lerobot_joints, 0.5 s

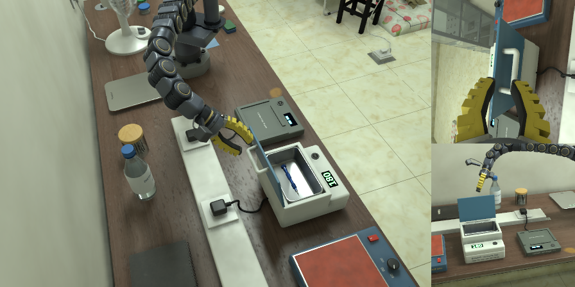R joints -51 25 15 3 43 26 -18, 473 455 257, -11 77 -63, 51 -50 -70, 22. Camera 916 684 854, -54 -36 -76, -47 88 -8
{"j1.pos": -50.9, "j2.pos": 25.4, "j3.pos": 15.4, "j4.pos": 3.3, "j5.pos": 43.4, "j6.pos": 26.4, "j7.pos": -18.3, "grip.pos": 25}

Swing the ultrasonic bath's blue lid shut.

{"j1.pos": -47.8, "j2.pos": 28.7, "j3.pos": 14.9, "j4.pos": 0.7, "j5.pos": 53.5, "j6.pos": 27.6, "j7.pos": -17.5, "grip.pos": 23}
